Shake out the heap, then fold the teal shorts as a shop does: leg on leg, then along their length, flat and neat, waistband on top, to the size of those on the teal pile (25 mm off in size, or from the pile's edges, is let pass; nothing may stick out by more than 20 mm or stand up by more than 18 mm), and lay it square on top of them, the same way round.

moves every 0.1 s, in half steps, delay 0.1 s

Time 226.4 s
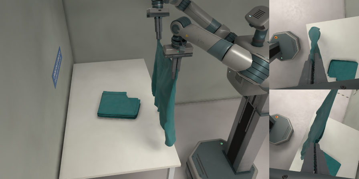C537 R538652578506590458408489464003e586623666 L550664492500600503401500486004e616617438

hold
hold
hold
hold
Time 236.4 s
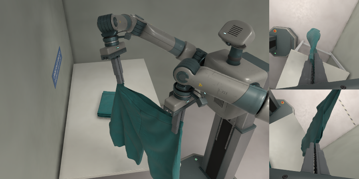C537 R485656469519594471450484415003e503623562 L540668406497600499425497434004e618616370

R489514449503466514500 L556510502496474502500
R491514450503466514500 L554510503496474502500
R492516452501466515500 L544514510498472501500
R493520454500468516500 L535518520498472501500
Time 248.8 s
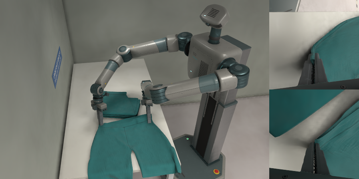C537 R441798544504597474566478428003e485700625 L526799547507587450512450414004e537701507

hold
hold
hold
L501498497
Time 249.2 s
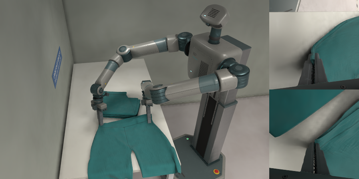C537 R441798544504597474566478428003e485700625 L526799547507587451512450414004e537701507

hold
hold
hold
hold
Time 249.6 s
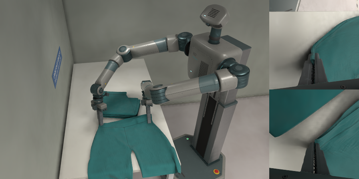C537 R441798544504597474566478428003e485700625 L526799547507587451512450414004e537701507

hold
hold
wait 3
R502498499501500502525 L504498500500500500524
hold
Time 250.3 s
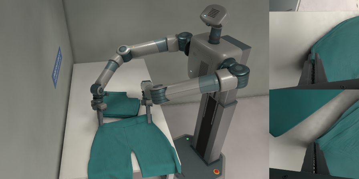C537 R441798544504597474566478428003e485700625 L526799547507587451512450414004e537701507

hold
hold
R503494501 L502496504
R502484504 L501488511
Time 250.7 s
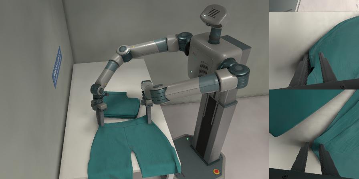C537 R441799544503597475566479428028e485700625 L526798547507587451512450414027e537701507

R501474506 L500476521
R499466507500500500503 L498468526500500500503
R499462507 L499464528
R499462507 L499464528
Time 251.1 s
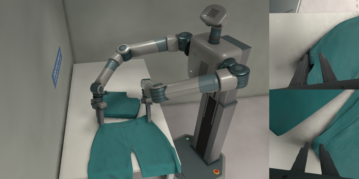C537 R440795545503597475566479428031e484698627 L526795550507587451512450414031e536699509

R499464507 L497464529
R498464508 L497464529
R498460510500502500504 L497460524503500501506
R503452510505514497500 L499450512508500502500
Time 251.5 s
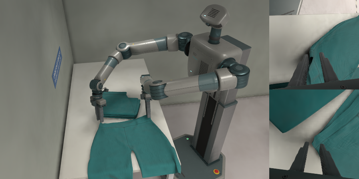C537 R440790546503597475566479428031e484695628 L525790555507587451512450414031e536697512

R505446509512524496503 L502440499515500503504
R506440508516532496500 L502434487520500503500
R506438508516534496504 L502432483522500502505e499452426
R507438510516536496500 L502430483522500502500
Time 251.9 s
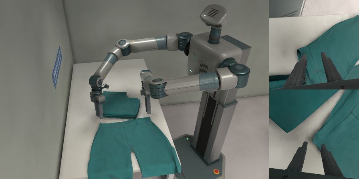C537 R440782548502598479558481421038e483690629 L525782556506590457513456411041e535692507

R507438512517536493503 L503430485522500504504
R508438511517536493500 L502430487522500504500
R508438511515536494500 L503430480522500502500
R509446513512538496500 L502430470519500501500
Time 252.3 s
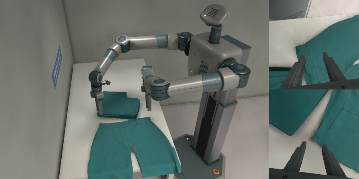C537 R440772549502599487540488409045e482682628 L525770553504595468513468406050e536684494

R508452519508538498500 L502430458514500501500
R507458521505540497500 L501430452512500501500
R505460522504540498500e501470511 L502432449510500502504e516474449
R507460521504540498500e500470509 L501432447509500500500e526456429
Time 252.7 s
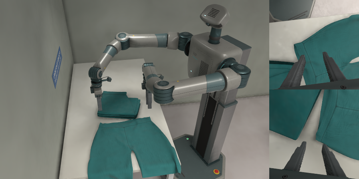C537 R441764552502600492519492402045e482677629 L524759548503597478513478403050e539678481

R507460521504540500500 L501432447510500502500
R507460521504540500500 L501430447510500502500
R507460521504540500503 L501432447510500502500
R507460521504540498500 L501432447510500502500
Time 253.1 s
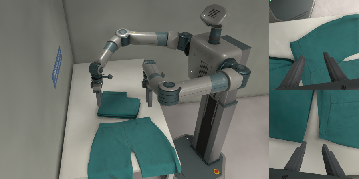C537 R441758555501600494496494400045e482671632 L524748539502599483514483402054e543670469

R505460522504540498500 L501432447510500502503
R507462521504542498500 L501432447510500502500
R507460521504542500500 L501432447509500500500
R507460521504540500500 L503432446509500500500
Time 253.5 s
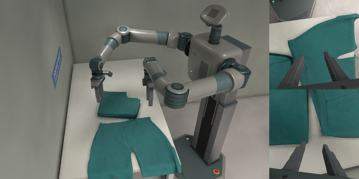C537 R442752559500600496473496404048e483668635 L524737531501599489514489402057e550665458

R507460521504540500500 L501430447510500502500
R508460523504540498500 L501430447510500502500
R507460521504540498503 L501432447510500502503
R508462523504540498500 L501432447510500502500
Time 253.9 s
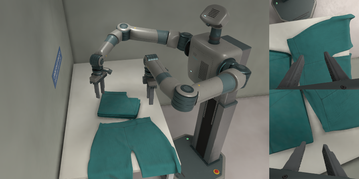C537 R443745563500600498449499414048e484663638 L524725521500600495514495401057e559659446

R508464519503536501500 L502438453509500500500
R507474512503526501500 L503456467
L504476482503500501500
hold
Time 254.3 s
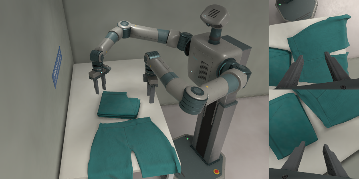C537 R444740566500600500434500425051e485661640 L523716514500600500514500401060e564656440

hold
hold
hold
hold
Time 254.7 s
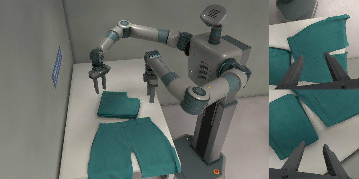C537 R443740566500600500433500426051e485660640 L523715514500600500514500401060e565656440

hold
hold
hold
R501496497
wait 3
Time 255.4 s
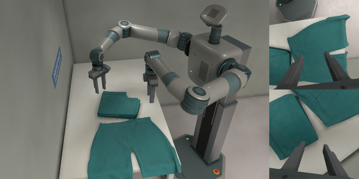C537 R443740566500600500433500426051e485660640 L523715514500600500514500401060e565656440

R504498500
B502503494
B506509481
L502500499 B511516464
B516522450
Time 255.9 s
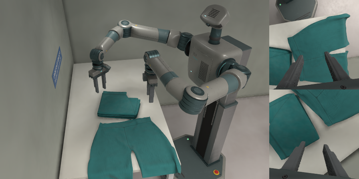C537 R443740569500600500431500428051e486660641 L522715515500600500511500401060e561656440

B520527440
B522530434
B522530433
B520528437
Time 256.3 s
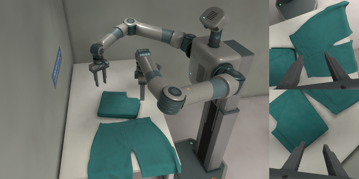C537 R442740591500600501418500443051e501660655 L508716522500600500491500400060e529656441

B517523446
B513518458
B508511474
hold
